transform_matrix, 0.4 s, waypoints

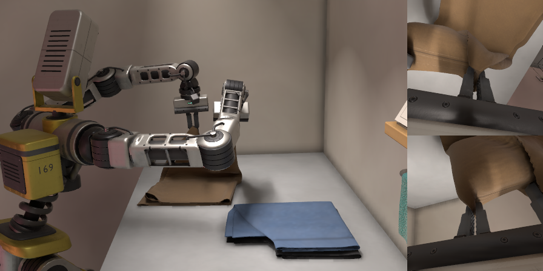R 514 -243 964, 47 52 -71, -70 71 5, 5. L 442 -152 952, 8 0 -100, -67 74 -6, 8. Base. Camera -706 -1310 1350, 70 68 -24, 69 -72 -4
right matrix: -0.531 -0.702 0.474 0.514 -0.472 0.710 0.523 -0.243 -0.703 0.054 -0.709 0.964; gripper: 0.005
left matrix: -0.741 -0.667 0.083 0.442 -0.669 0.743 -0.002 -0.152 -0.061 -0.057 -0.997 0.952; gripper: 0.008
base: 0.000 0.000 0.000

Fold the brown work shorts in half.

right matrix: -0.516 -0.718 0.467 0.522 -0.487 0.694 0.530 -0.233 -0.705 0.046 -0.708 0.965
left matrix: -0.724 -0.686 0.078 0.446 -0.688 0.726 -0.005 -0.142 -0.053 -0.057 -0.997 0.952; gripper: 0.005
base: -0.001 0.000 -0.028
